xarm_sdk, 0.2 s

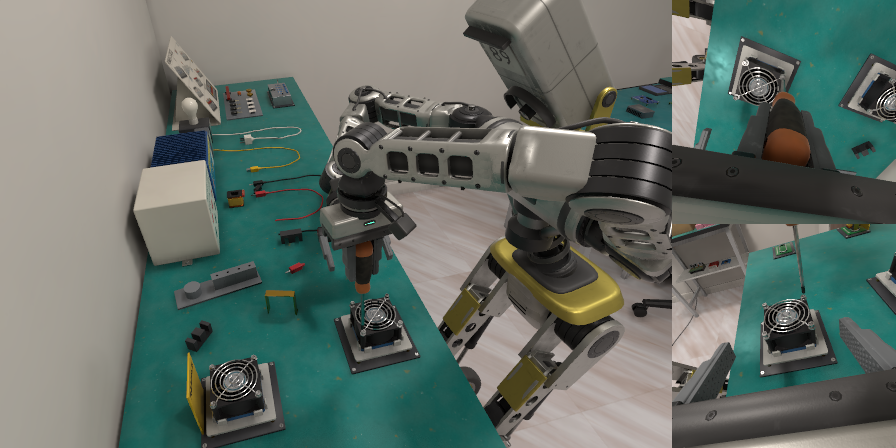R 382 -81 125, 11 92 -38, 99 -12 0, 110. L 437 50 227, 0 1 -100, 100 2 0, 29. Base. Camera 649 517 694, -28 -76 -59, -93 37 -3
right.set_servo_cartesian([382.0, -81.0, 125.4, -179.5, -67.9, 82.4])
right.set_gripper_position(850)
left.set_servo_cartesian([437.3, 50.2, 226.8, 179.8, -0.3, 91.3])
left.set_gripper_position(226)
base.move(0.0, 0.0, 0.0)

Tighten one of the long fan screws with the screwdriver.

right.set_servo_cartesian([381.8, -81.1, 125.5, -179.4, -67.9, 82.4])
left.set_servo_cartesian([437.3, 50.2, 218.8, 179.8, -0.3, 89.3])
left.set_gripper_position(2)
